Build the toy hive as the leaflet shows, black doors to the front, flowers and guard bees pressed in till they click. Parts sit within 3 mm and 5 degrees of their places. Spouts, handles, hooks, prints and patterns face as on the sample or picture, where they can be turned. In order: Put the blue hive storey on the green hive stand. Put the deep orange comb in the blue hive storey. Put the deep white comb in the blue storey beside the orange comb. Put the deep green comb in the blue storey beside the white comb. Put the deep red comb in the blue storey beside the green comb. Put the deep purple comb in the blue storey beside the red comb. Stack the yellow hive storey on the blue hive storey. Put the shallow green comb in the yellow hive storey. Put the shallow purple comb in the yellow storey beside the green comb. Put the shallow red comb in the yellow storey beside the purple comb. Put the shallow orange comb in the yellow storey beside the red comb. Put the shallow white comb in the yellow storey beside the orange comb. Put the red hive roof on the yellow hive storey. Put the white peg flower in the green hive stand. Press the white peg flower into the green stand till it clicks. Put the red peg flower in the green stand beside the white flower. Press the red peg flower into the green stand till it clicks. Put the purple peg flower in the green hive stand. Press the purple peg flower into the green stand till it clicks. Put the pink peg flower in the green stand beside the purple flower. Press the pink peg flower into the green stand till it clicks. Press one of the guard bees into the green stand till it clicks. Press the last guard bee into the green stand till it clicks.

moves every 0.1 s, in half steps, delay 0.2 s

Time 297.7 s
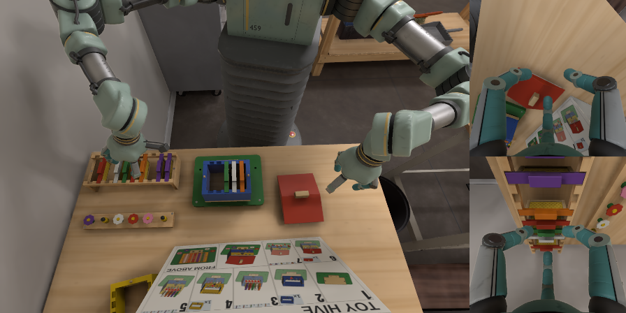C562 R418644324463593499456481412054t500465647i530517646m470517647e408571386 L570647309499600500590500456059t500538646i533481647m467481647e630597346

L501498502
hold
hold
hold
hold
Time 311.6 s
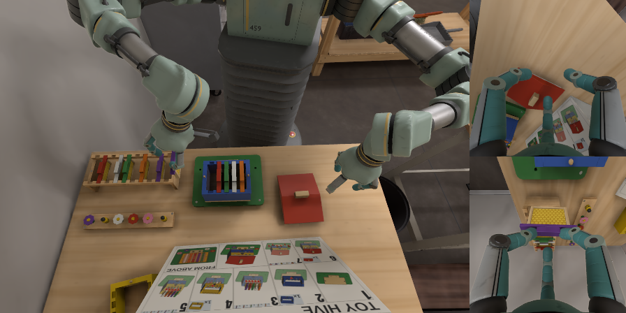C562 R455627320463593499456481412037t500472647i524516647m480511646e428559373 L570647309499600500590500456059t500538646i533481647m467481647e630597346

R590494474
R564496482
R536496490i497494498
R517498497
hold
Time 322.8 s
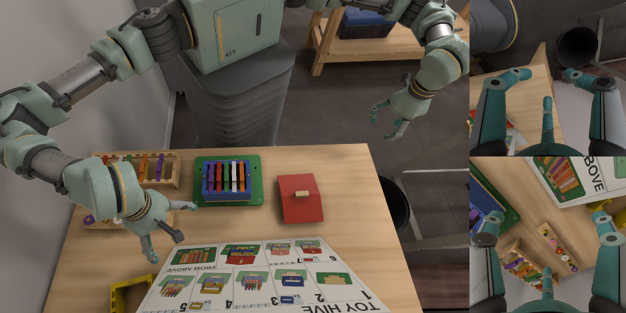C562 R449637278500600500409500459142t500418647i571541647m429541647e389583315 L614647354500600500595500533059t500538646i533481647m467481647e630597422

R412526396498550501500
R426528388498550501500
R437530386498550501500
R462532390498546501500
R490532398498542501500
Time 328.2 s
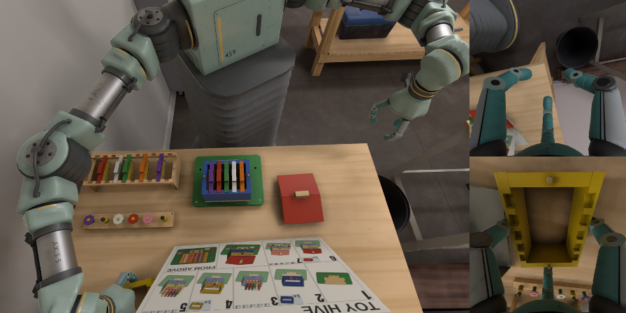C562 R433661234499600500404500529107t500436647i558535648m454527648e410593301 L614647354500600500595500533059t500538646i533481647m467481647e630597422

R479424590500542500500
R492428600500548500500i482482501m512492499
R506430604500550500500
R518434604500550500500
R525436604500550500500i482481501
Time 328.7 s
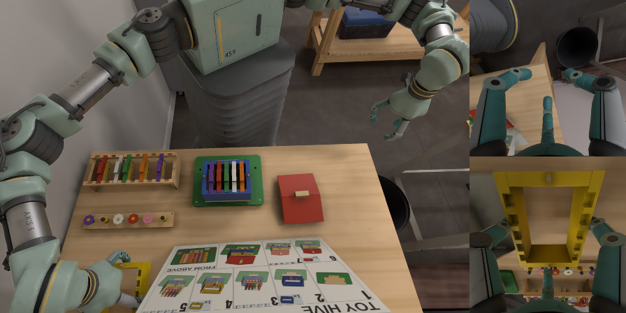C562 R429650245500600499411500546107t500436647i558534648m454527647e395588310 L614647354500600500595500533059t500538646i533481647m467481647e630597422

R532438600500550500500
R542444596502550499500
R554452589502550499500
R567460581502550499500
R579466574503550501500
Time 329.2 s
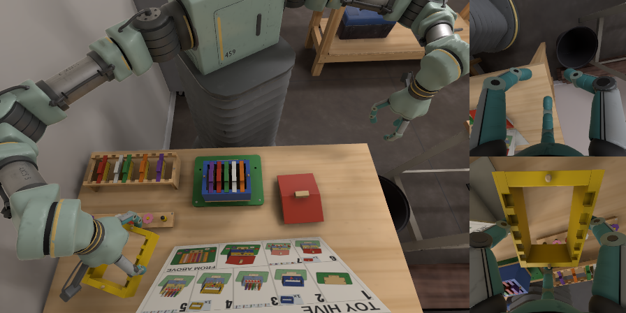C562 R434636267499600499435500576107t500435647i559533648m455527647e385585318 L614647354500600500595500533059t500538646i533481647m467481647e630597422

R587470571501550502500t501517501i482481501m510492499
R592474568500550500500e541490464
R592476568500550500500e545492462
R592478568502550499500e556490457
R592484568502550499500
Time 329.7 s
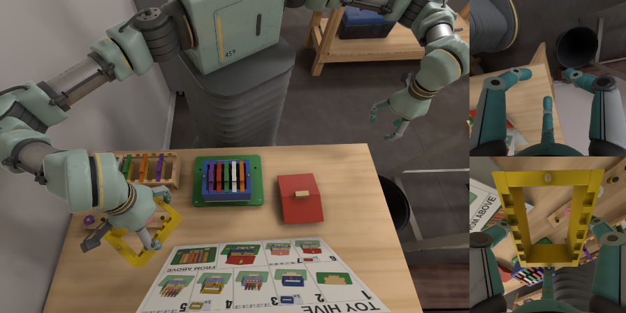C562 R448630281499600500464500593107t500435647i559533648m455527647e388584315 L614647354500600500595500533059t500538646i533481647m467481647e630597422

R593488565500550500500t501517501m509493499
R595492564500552500500t501517500m508493499
R593500565500552500500t501517500
R593506565502552499500t501518500
R593510565501550497500t501518500i481481500
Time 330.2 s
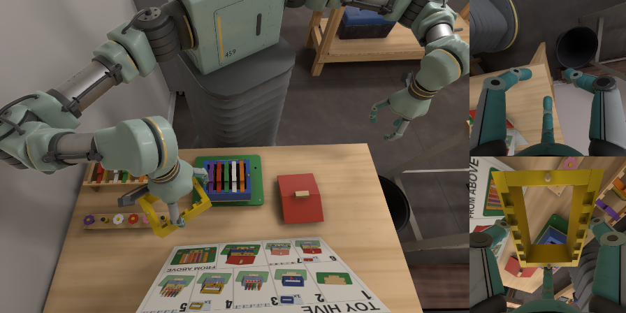C562 R467628294499600500497500600107t500435647i559533648m455527647e400583306 L614647354500600500595500533059t500538646i533481647m467481647e630597422

R593512565502550499500t501517501m507493500
R591514562500548500500t501517501
R584518559500546500500t501517501i483481501
R568520548500536500500t501518501m507494499
R548520537500526500500t501518501i483481501
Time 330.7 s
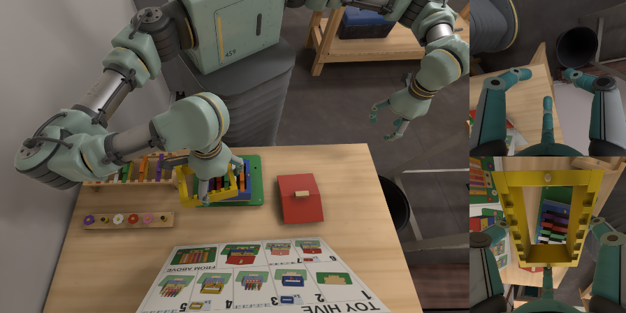C562 R485630307499600501531500595107t500435647i559533648m454526647e418588298 L614647354500600500595500533059t500538646i533481647m467481647e630597422

R527512521499516498500t501518501i482480501
R512506512t501518501
Rt501518501
Rt501518501
Rt501518501m506494500
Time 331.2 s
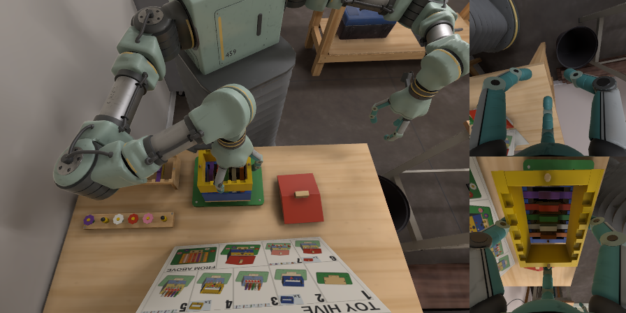C562 R495634313499600500548500588107t500434647i559533648m454526647e430592295 L614647354500600500595500533059t500538646i533481647m467481647e630597422

Rt501518501
Rt502518501
Rt501518501
Rt501518501i483481501
R496498500t501518501
Rt501518501i482481501
Rt501518500m506494499
Rt501518500
Rt501518501
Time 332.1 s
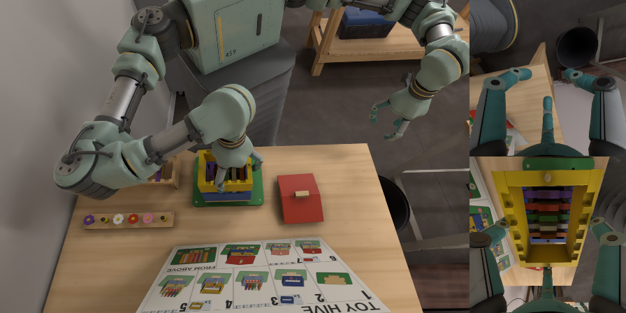C562 R495634313500600500548500588108t500434647i559533648m454526647e430593295 L614647354500600500595500533059t500538646i533481647m467481647e630597422

Rt501518501
Rt501518501
R499500503501500502500t501518501
R499506503503502501500t501518501
R499510503t501518501
R499510503t501518501
R498510501500502500500t501518501
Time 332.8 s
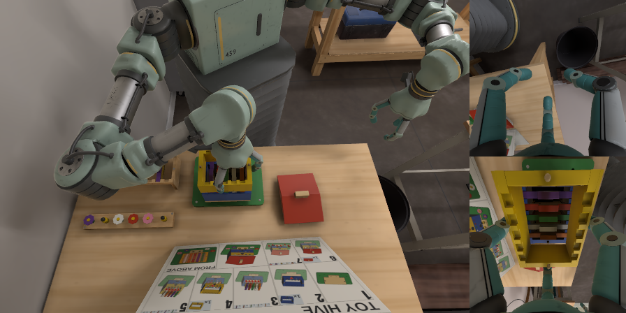C562 R495635313499600501549500587108t500434647i559533648m454526647e430593295 L614647354500600500595500533059t500538646i533481647m467481647e630597422

R498510501t501518501
R498510501t501518501
R499510503t501518501
R499510503t501518501
R499508503t501518501
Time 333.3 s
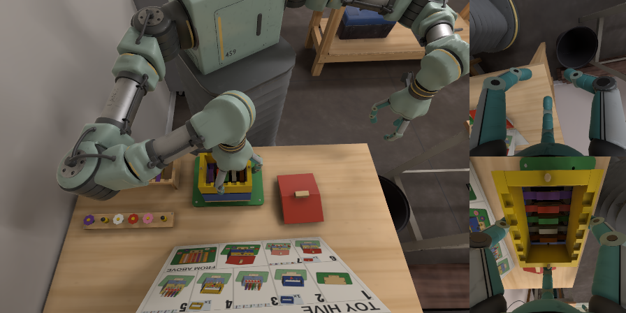C562 R495637313499600501549499587108t500434647i559533648m454526647e430595295 L614647354500600500595500533059t500538646i533481647m467481647e630597422

R498506501t501518501
Rt501518501
Rt501518501
Rt501518501
Rt501518501m506493500
Rt501518501
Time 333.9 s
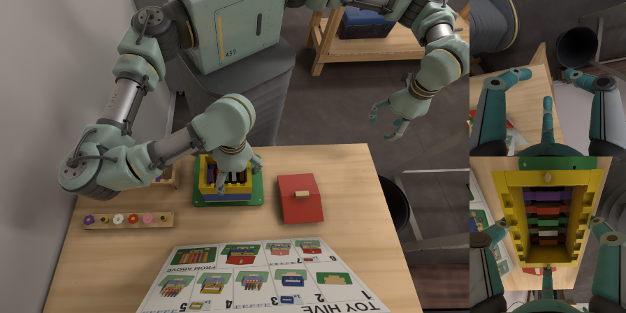C562 R495639313499600501549499587108t500434647i559533648m454526647e430596295 L614647354500600500595500533059t500538646i533481647m467481647e630597422

Rt501518501
Rt501509501i491491501m503497500
Rt500501500i500500501m500501500
Rt500499500i501501500m499501500
Rt500497500i502501500m498501500
Rt500496500i503501500m496502500
Rt500493500i508504500m489506500
Rt500493500i509505500m484510500
Rt500496500i506504499
Ri501501499
Ri497499499
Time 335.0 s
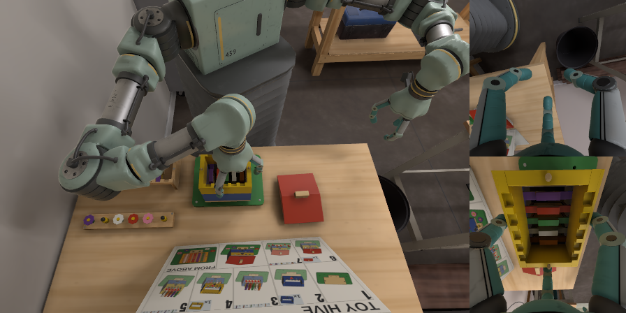C562 R495639313499600501549499587128t500426646i568538648m444532647e430596295 L614647354500600500595500533059t500538646i533481647m467481647e630597422

R499490503i495498499
R499476503
R499454503500498500500t500511500i495497500m506496500
R498432501500494500500t500512500i490494500m509495499
R497428499500482500500i489494500m509495499
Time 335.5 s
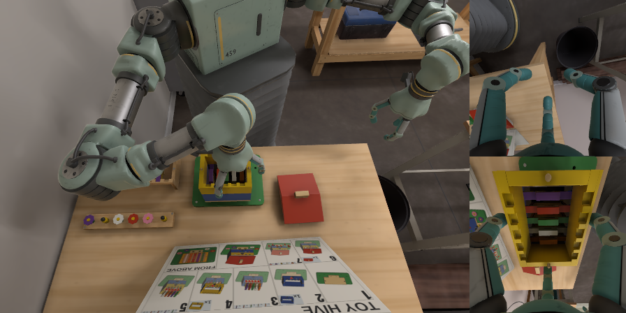C562 R495638313499600501550499587133t500425646i565537647m436537647e430595295 L614647354500600500595500533059t500538646i533481647m467481647e630597422

R499444498500468500500t500506500i490494500m509495500
R498466497500458500500t500504500i490494500m510494500
R500480496500452500500t500504500i490494500m511494500
R499486494500448500500t500506500i490494500m510494500
R499486494500448500500t500508500i490494500m510494500
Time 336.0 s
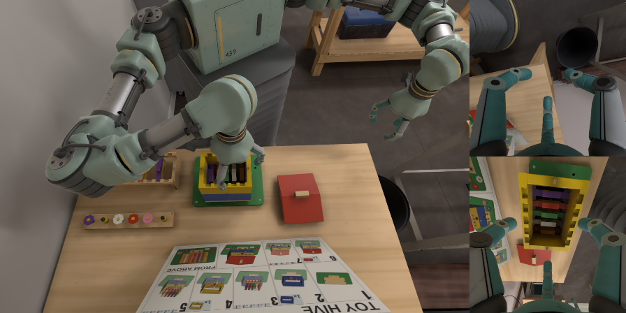C562 R495627313499600501537499593104t500438647i552530647m449529647e431587294 L614647354500600500595500533059t500538646i533481647m467481647e630597422

R499486494499446498500t500509500i490494500m510494500
R499486494499448498500t500508500i490494500m510494500
R499486494499448498500t500508500i491495500m505497500
R499488494500448500500t500511500i496498500m504498500
R499488494500448500500t500512500i496498500m504498500
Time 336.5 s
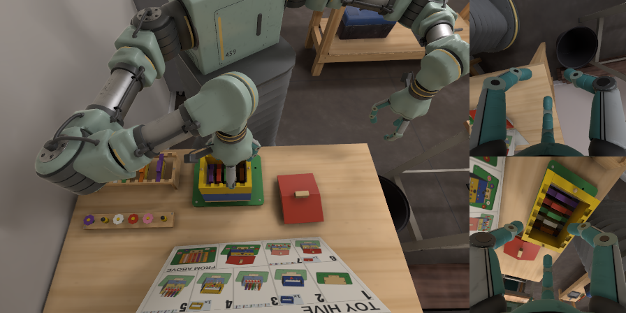C562 R495625311499600501502499600074t500449647i537521647m464521647e430583295 L614647354500600500595500533059t500538646i533481647m467481647e630597422

R499488494500446500500t500501500m502499500
R499486494499446498500t500503499i491495498m509495498
R497486495499446498500t500504500i499499500m501499500
R498486497500448500500t500506499i495497499m505497499
R499486494500450500500t500512498i490494497m511494497
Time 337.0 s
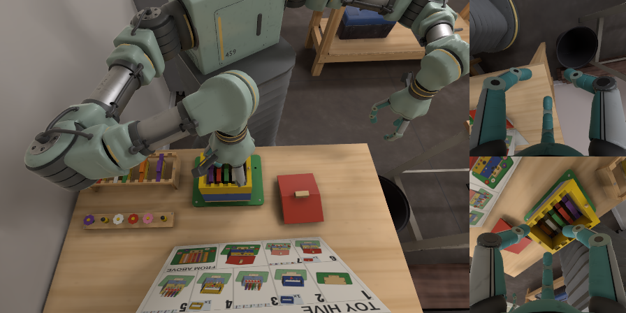C562 R495623310499600500466499594058t500459647i530517646m469518646e429579295 L614647354500600500595500533059t500538646i533481647m467481647e630597422

R500488496500456500500t500501500i501501500m499500500
R498492497500466500500t500499501i505503501m495503501
R499494498499478498500
hold
hold
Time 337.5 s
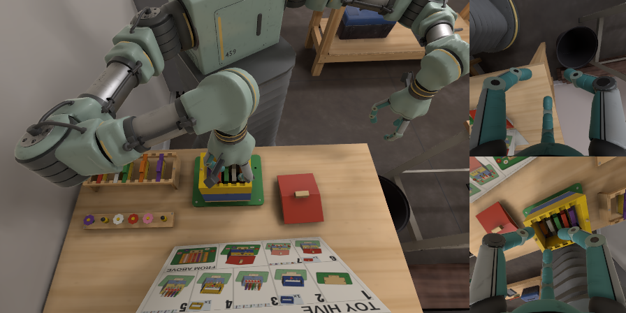C562 R495621308499600500438499578046t500466646i526515646m474515646e428575296 L614647354500600500595500533059t500538646i533481647m467481647e630597422

R499498503500498500500
hold
hold
hold
B499502497
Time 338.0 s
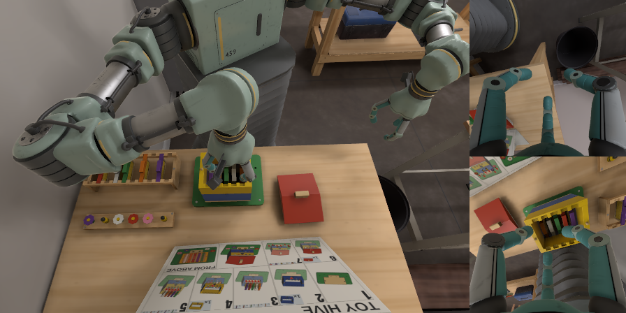C562 R495621308500600500434500575054t500465647i530517646m470518646e428575296 L614647354500600500595500533059t500538646i533481647m467481647e630597422

B497507486
R498496504 B494515471
B492523457
B490530445
B488535435
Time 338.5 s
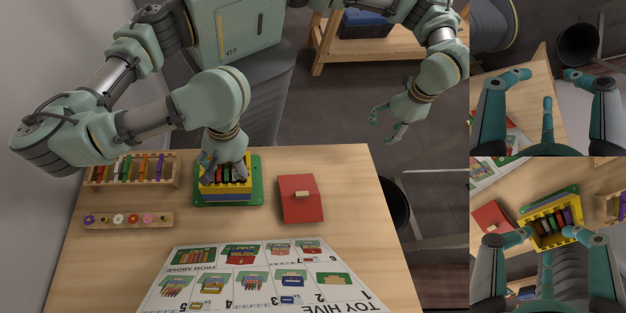C562 R492621310500600500437499578054t500465647i530517646m470518646e425575301 L613647351500600500596500529059t500538646i533481647m467481647e632597419

B486538428
B486540426
B487540426
B488538430
B489533437
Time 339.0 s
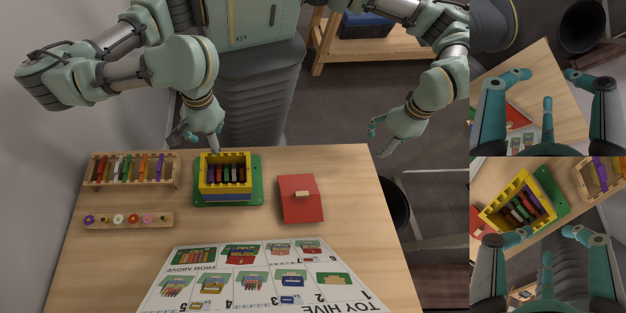C562 R478620330500600500460500591054t500465647i530517646m470518646e411575334 L605647337500600500600500503059t500538646i533481647m467481647e641597400

B490528447
B492521459
B495514474
B498506489
hold
